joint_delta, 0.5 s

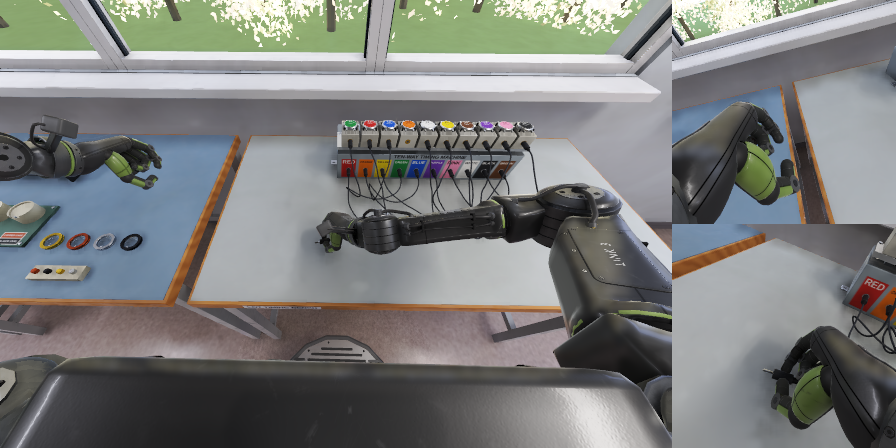R joints 73 30 -104 119 26 -55 106, 394 41 28, -11 41 -90, 98 22 -2, 1, tips 18 34 106, 19 55 108, 7 44 64, -10 41 57, -21 41 52. L joints 55 93 -57 107 95 -41 30, 469 416 192, 15 -40 -90, -98 -18 -8, 13, tips 17 -27 107, 17 -67 108, 6 -44 74, -10 -40 66, -21 -39 59. Torso joints 447. Base. Head 1 56. Camera 94 4 554, 56 1 -83, 2 -100 0

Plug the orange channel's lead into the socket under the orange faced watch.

R621505596594648291605499t501509495i502488494m500501498r500502498l500500500 L498500498500499504500501t499500500i500500500m500500500r500500500l500500500 T502 B500500500
